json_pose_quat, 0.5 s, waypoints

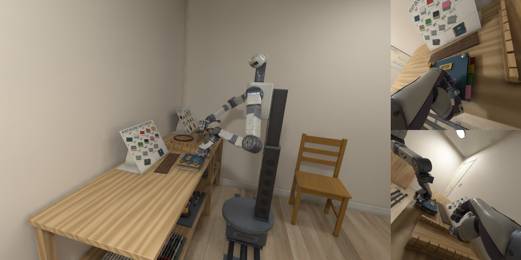R 480 -38 161, 12 64 -76, 13 75 65, 14, tips 15 32 124, 24 62 125, 7 61 125, -10 40 66, -21 39 59. L 382 257 34, 0 0 -100, -82 -58 0, 12, tips 18 -27 107, 17 -66 108, 6 -43 74, -10 -40 66, -22 -39 59. Base. Camera 41 1583 590, 29 -93 -25, -95 -31 5
{"right": {"position": [0.480, -0.038, 0.161], "rotation": [0.034, 0.085, 0.934, 0.345], "gripper": 0.014, "thumb": [0.015, 0.032, 0.124], "index": [0.024, 0.062, 0.125], "middle": [0.007, 0.061, 0.125], "ring": [-0.010, 0.040, 0.066], "little": [-0.021, 0.039, 0.059]}, "left": {"position": [0.382, 0.257, 0.034], "rotation": [0.002, -0.888, 0.460, 0.000], "gripper": 0.012, "thumb": [0.018, -0.027, 0.107], "index": [0.017, -0.066, 0.108], "middle": [0.006, -0.043, 0.074], "ring": [-0.010, -0.040, 0.066], "little": [-0.022, -0.039, 0.059]}, "base": [0.000, 0.000, 0.000]}

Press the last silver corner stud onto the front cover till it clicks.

{"right": {"gripper": 0.015, "little": [-0.021, 0.040, 0.059]}, "left": {"position": [0.382, 0.256, 0.032], "rotation": [-0.002, -0.888, 0.460, 0.001], "gripper": 0.005, "thumb": [0.018, -0.032, 0.107], "index": [0.018, -0.061, 0.108], "little": [-0.021, -0.039, 0.058]}}
